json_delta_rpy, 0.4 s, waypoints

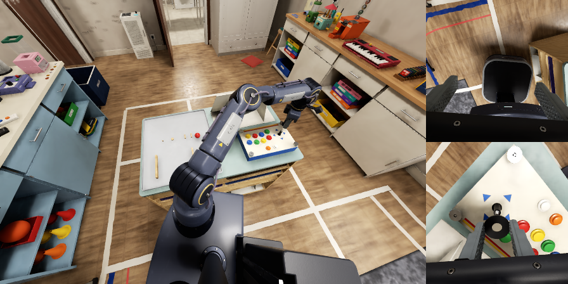R -359 -635 152, 0 0 -100, 31 95 0, 34. L 424 131 377, 0 0 -100, 0 -100 0, 110. Base. Head -83 57. Camera -22 -72 755, 7 -55 -83, -99 -12 0

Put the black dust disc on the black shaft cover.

{"right": {"position": {"x": -0.3, "y": 0.8, "z": -43.7}, "rotation": {"roll": -0.3, "pitch": 0.0, "yaw": 0.0}, "grip": 0.22}, "left": {"position": {"x": 0.1, "y": 0.1, "z": 0.0}, "rotation": {"roll": 0.0, "pitch": 0.1, "yaw": 0.0}}, "head": {"pan": 0.1, "tilt": 0.0}}
